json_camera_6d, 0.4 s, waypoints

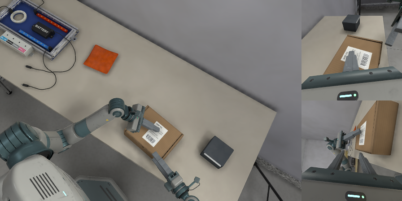R 21 264 1249, -60 -68 42, 1 52 85, 60. L 28 144 1349, 69 43 58, -22 89 -41, 0. Base. Camera 2209, 8 -40 -91
{"right": {"position": [0.021, 0.264, 1.249], "rotation": [0.803, -0.511, 0.305, 0.006, 0.519, 0.854], "gripper": 0.060}, "left": {"position": [0.028, 0.144, 1.349], "rotation": [0.686, -0.157, -0.710, -0.217, 0.888, -0.405], "gripper": 0.000}, "base": [0.000, 0.000, 0.000]}

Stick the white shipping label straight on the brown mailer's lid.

{"right": {"position": [0.073, 0.304, 1.204], "rotation": [0.768, -0.624, 0.149, 0.218, 0.473, 0.854], "gripper": 0.060}, "left": {"position": [0.017, 0.160, 1.353], "rotation": [0.686, -0.156, -0.711, -0.218, 0.888, -0.405], "gripper": 0.000}, "base": [0.000, 0.000, 0.000]}
